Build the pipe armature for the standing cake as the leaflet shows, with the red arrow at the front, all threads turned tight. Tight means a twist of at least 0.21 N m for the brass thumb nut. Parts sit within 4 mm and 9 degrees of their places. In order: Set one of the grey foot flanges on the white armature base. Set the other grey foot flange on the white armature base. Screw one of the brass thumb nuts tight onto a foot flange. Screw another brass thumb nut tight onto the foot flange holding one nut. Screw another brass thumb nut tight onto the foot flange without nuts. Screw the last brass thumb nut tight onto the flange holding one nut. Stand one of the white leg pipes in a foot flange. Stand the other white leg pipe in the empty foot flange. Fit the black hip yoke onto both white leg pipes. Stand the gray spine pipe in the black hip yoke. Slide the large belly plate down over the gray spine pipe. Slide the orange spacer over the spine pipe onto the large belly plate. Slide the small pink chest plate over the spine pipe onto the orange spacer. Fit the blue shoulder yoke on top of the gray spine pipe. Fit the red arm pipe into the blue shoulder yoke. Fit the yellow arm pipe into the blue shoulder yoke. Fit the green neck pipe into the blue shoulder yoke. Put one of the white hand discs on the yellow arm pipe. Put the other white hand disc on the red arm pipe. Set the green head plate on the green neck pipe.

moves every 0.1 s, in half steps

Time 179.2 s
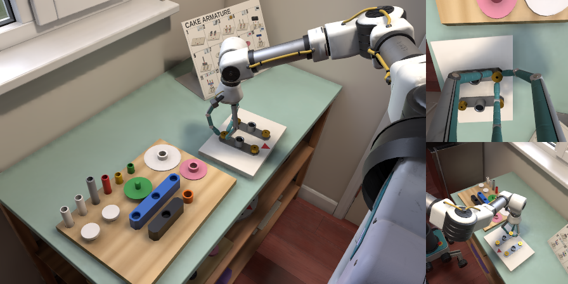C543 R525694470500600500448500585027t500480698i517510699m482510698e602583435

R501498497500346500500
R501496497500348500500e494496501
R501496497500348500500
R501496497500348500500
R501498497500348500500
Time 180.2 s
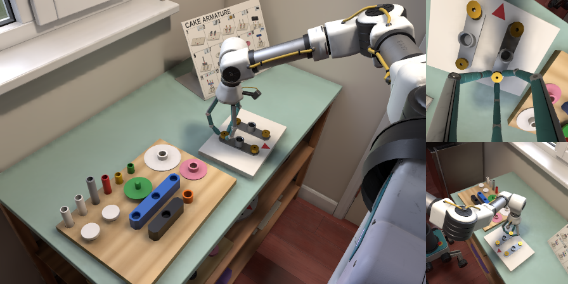C543 R525694470500600500437500422027t500480698i517510699m482510698e602582435

R501496497500348500500
R500498496500348500500
R501500497500348500500e496498500
R501502497500346500500
R501502497500346500500t500497501m500500501
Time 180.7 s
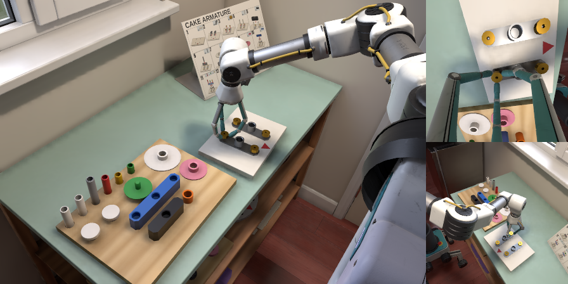C543 R525694470500600500531500405027t500480698i517510699m482510698e602581435

R500502496500346500500i497498500m502499501
R500502496500354500500i501500501m503499501e494498501
R499500498500390500500m504498500
R499498498501436502500t500503500i496497499m504498499
R501498497500508500500t500509497i487492495m511494495
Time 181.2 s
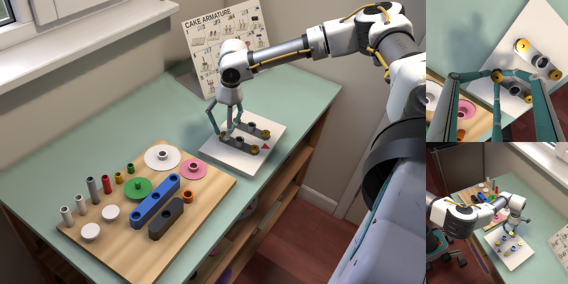C543 R525695470500600500592500462025t500480699i516509700m484509699e601581436

R501496497500572500500t500515495i480488492m519489492
R501496497500616500500t500513496i479489492m520489492
R499496498500638500500e502502499
R501496497500644500500i479490492
R501496497500648500500
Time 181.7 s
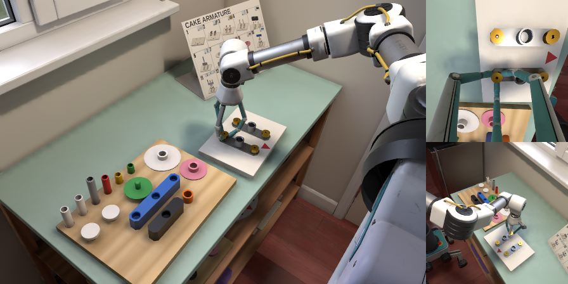C543 R525695470500600500550500413022t500482698i515508699m485508699e601582436

R501496497500648500500
R501496497502650499500e496502500
R501496497502648499500
R501496497502648499500
R501496497500648500500
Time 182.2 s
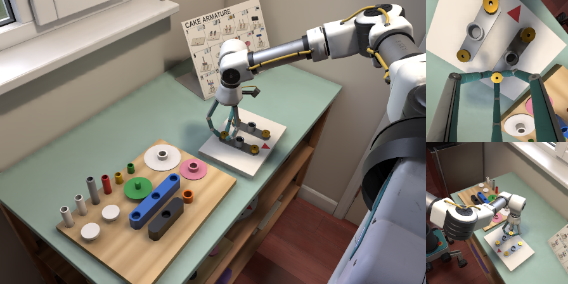C543 R525695470500600500448500415022t500482698i515508699m485508699e601582435

R501496497500650500500e496502500
R501496497500650500500
R501496497500650500500
R503496496500648500500
R503496496500648500500e500502500
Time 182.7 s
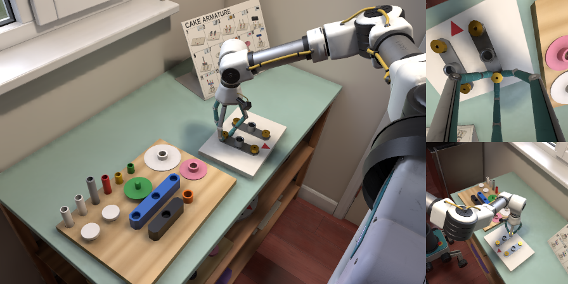C543 R525695470500600500400500496022t500482698i515508699m485508699e602583435

R503496496500648500500
R501496497500650500500
R501496497500650500500
R500496496500650500500e500502500
R500496496500648500500
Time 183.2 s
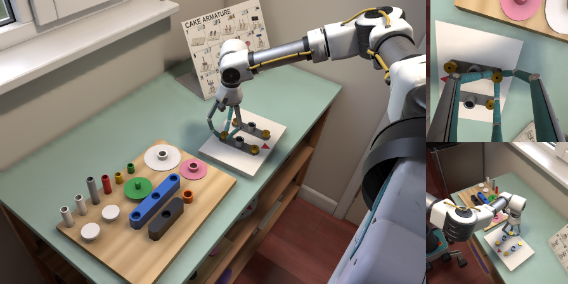C543 R525695470500600500441500581021t500482698i515508699m485508699e602583435

R500496496500648500500i479491491
R500496496500648500500
R500496496500650500500e496502500
R500496496500650500500
R500496496500650500500
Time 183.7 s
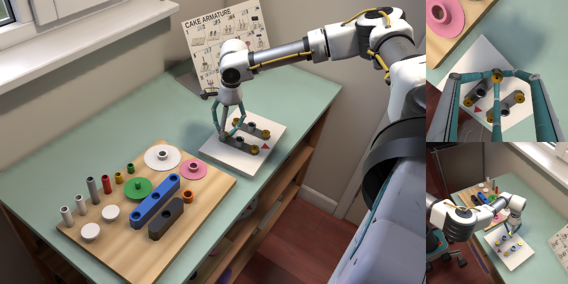C543 R525695470500600500525500597021t500482698i515509699m485508699e602584435

R500496496500648500500
R501496497500648500500
R501496497500648500500e498500501
R501496497500642500500
R501494497500606500500
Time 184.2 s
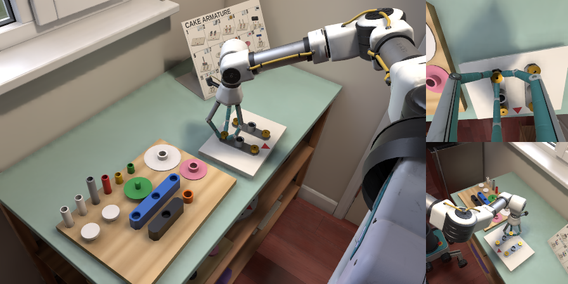C543 R525695470500600500597500526021t500482698i515509699m485508699e602584435

R500496496500564500500
hold
hold
hold
hold
R501494497500496500500t500508497i484492494m515492494
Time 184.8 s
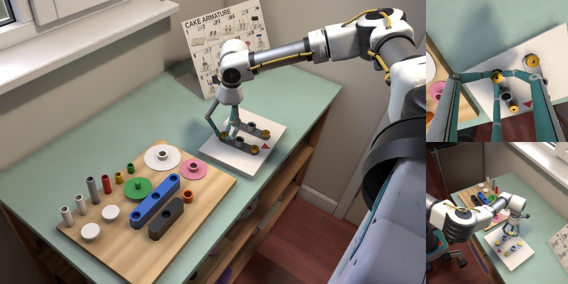C543 R525695470500600500600500507021t500482698i515509699m485508699e603584435

R501492497500490500500t500503499i495497498m505497498
R501492497500474500500t500499500i501500500m499500500
R501490497502454499500t500499500i501501500m499501500
R501490497502420499500t500498500i501501500m499501500
R501492497500390500500t500498500i501501500m499501500
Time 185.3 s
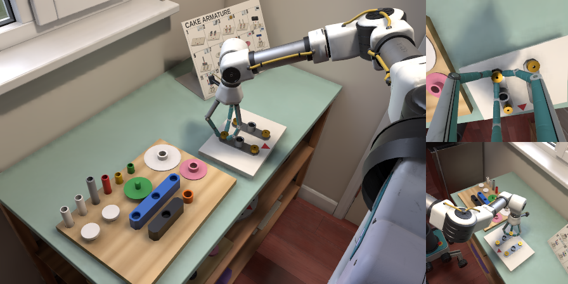C543 R525694470500600500598500522026t500480698i516510699m483509699e603584435

R501494497500368500500i501500500e494496501
R501496497500356500500t500501500
R500496496500352500500t500500501i502501500m498502500
R500496496500350500500t500498501i503501500
R501496497500348500500m498502500
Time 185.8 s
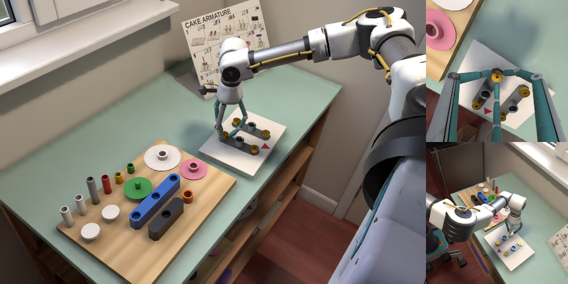C543 R525694470500600500537500593031t500479699i519512699m481511699e602583435

R501496497500348500500t500498500e498496501
R501498497500348500500
R501498497500348500500
R501496497500350500500
R501498497500350500500e494496501
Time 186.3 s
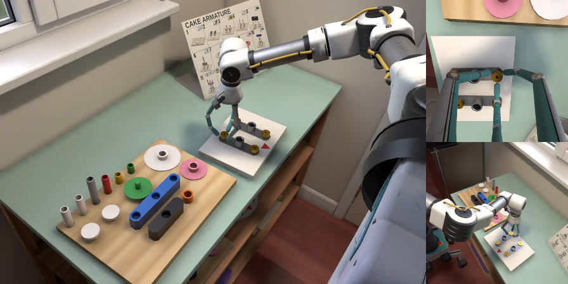C543 R525694470500600500442500582034t500477699i520512699m480512699e602583435

R501496497500350500500
R500496496500348500500
R500496496500348500500
R501496497500348500500
R501496497500348500500e498496501
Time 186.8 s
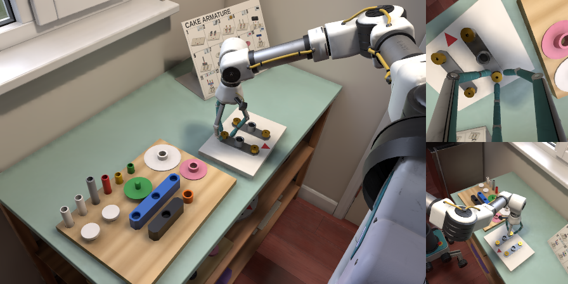C543 R525694470500600500400500496034t500477699i520512699m480512699e602583435

R501498497500348500500
R501498497500348500500
R501496497500348500500
R501496497500350500500e494496501
R501496497500350500500
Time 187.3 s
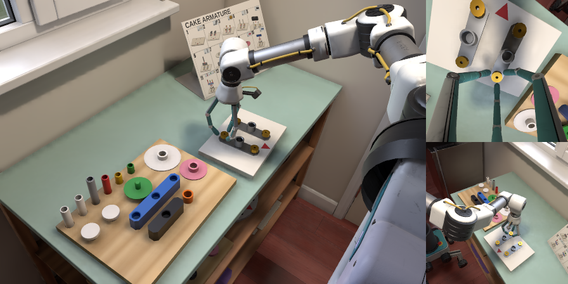C543 R526694470500600500449500414034t500477699i520512699m480512699e602582435

R499498498500350500500
R498500497501348502500
R501502497501348502500e498500501
R501502497501348502500t500501500i499499500m502499500
R501500497500348500500t500503500i497498500m504498500
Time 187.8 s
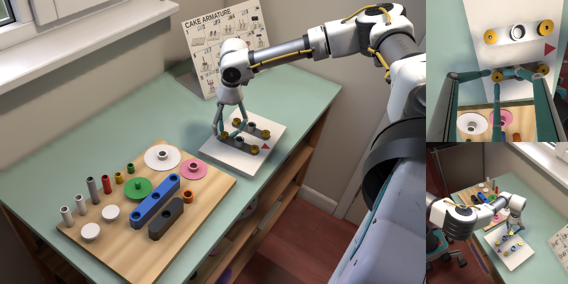C543 R525694470500600500545500411033t500477699i520512699m480512699e602582435

R501500497500356500500
R501500497500390500500t500503500i497498500m504498500
R503500496500438500500t500503500i497498500m504498500e494498501
R501498497500512500500t500503500i497498500
R501496497502576499500t500499500i499500500m501499500
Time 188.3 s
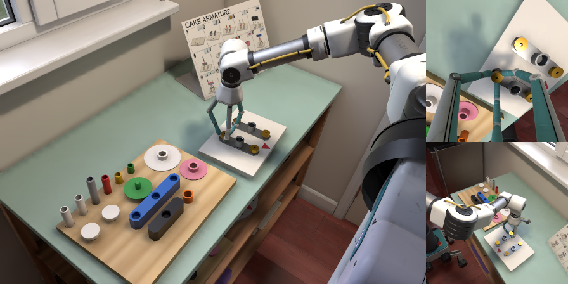C543 R525695470500600499590500455025t500481699i517509699m484509700e601581436

R501498497502622499500t500505498i492496497m509495497
R501498497500644500500t500512496i484492494m516489493e502502499
R501498497500654500500t500516495i479489492m520486491
R501496497500656500500
R501496497500658500500i481490493
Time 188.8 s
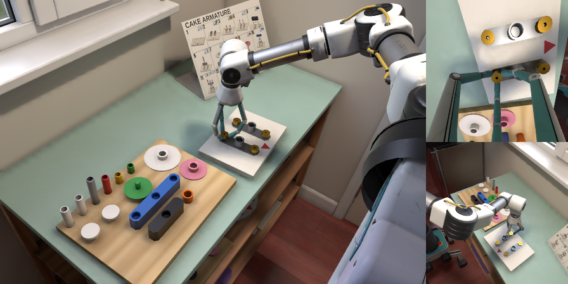C543 R525695470500600500521500402022t500482698i515508699m486509699e601582435

R501496497502658499500t500512496i484492494m516488493e496502500
R501496497502658499500t500509498i487494496m513490495
R501496497500658500500
R501496497500658500500
R501496497500658500500t500510497e500504500
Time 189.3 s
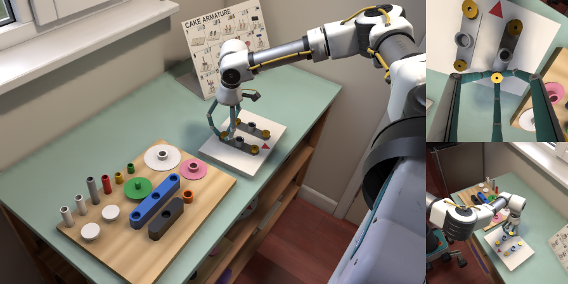C543 R525695470500600500434500425022t500482699i515509699m485509699e602583435

R501496497500658500500
R501496497500658500500
R501496497500658500500e494502501
R501496497500658500500
R501496497500658500500
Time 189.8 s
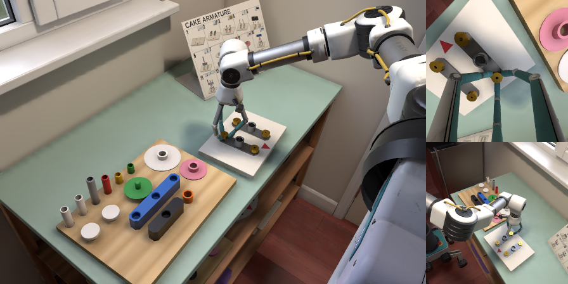C543 R525695470500600500404500529022t500482699i516509699m485509699e602583435

R501496497500658500500
R501496497500658500500e500504500
R501498497500658500500i486494495m513489495
R500496496500658500500
R500496496500658500500e496502500
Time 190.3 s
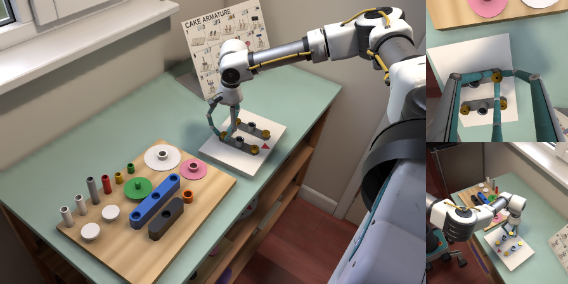C543 R525695470500600500477500597022t500482699i515509699m485509699e602584435

R503496496500658500500
R501496497500658500500
R501496497500658500500
R501496497500658500500e498504501
R500496496500656500500
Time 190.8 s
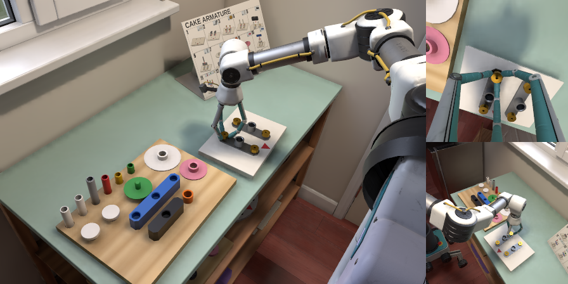C543 R525695470500600499572501569022t500482699i515509699m485509699e602584435

R500496496502650499500
R500496496500612500500
hold
R500496496500530500500
hold
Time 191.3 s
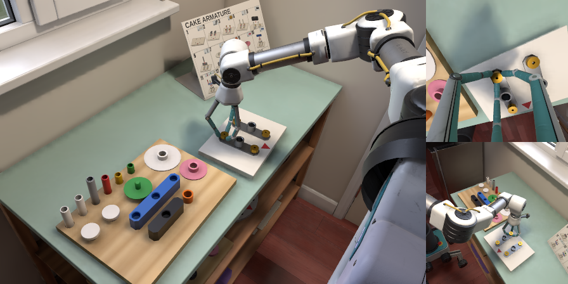C543 R525695470500600500600500508022t500482699i515509699m485509699e603585435

Ri487492495m514489494
hold
hold
R500494496500496500500t500507498i490495497m510492496
R500494496500490500500t500502499i497498499m504497499
R500492496500474500500t500499500i501500500m499500500
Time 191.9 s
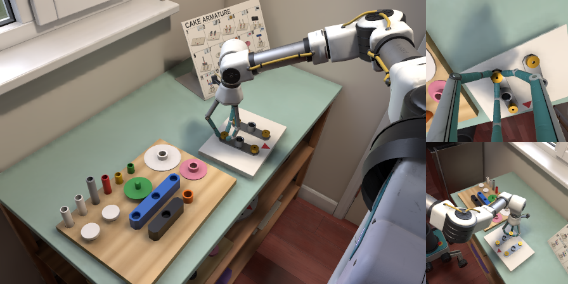C543 R525695470500600500600500509024t500481699i516509699m485509699e603585435

R501492497500454500500t500499500i501500500m499501500
R501490497500420500500t500498500i501500500m498501500e498494501
R501492497500390500500t500497500i501501500m498501500e494492501
R501494497500368500500t500498500i502501500m498501500e494494501
R501496497500356500500
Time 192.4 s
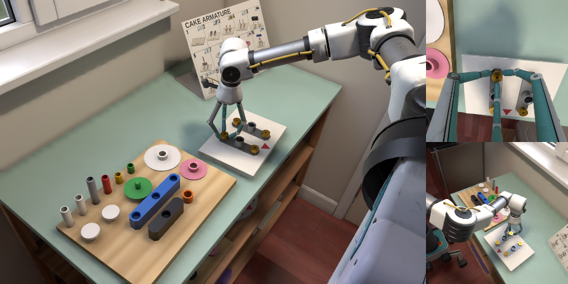C543 R525694470500600500582500557030t500478699i518511699m482510700e602584435

R501498497500352500500m498501500
R501496497500350500500t500499501i501501500m498501500
R501496497500350500500i501501500e498496501
R501496497500348500500t500499500
R501498497500348500500t500499500i501500500
